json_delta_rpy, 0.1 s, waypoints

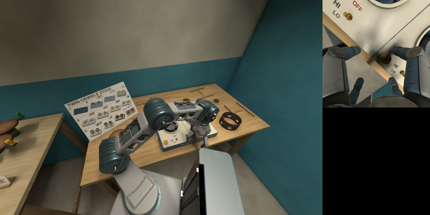R -180 -375 78, 2 -2 -100, -85 -52 -1, 110, tips 0 -65 157, 64 0 158, 0 64 158, -65 0 157. Base. Head -77 42. Camera -41 81 724, 17 -72 -67, -97 -22 0

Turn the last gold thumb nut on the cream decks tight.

{"arm": {"position": {"x": -25.5, "y": 16.0, "z": -4.1}, "rotation": {"roll": 0.7, "pitch": 0.7, "yaw": -0.8}, "grip": 0.69, "thumb": {"thumb_x": 0.0, "thumb_y": -0.4, "thumb_z": 0.2}, "index": {"index_x": 0.0, "index_y": 0.0, "index_z": -0.2}, "middle": {"middle_x": 0.0, "middle_y": 0.4, "middle_z": 0.0}, "ring": {"ring_x": 0.3, "ring_y": 0.0, "ring_z": 0.0}}, "base": {"forward": -0.1, "left": 0.0, "turn_left": 0.0}}
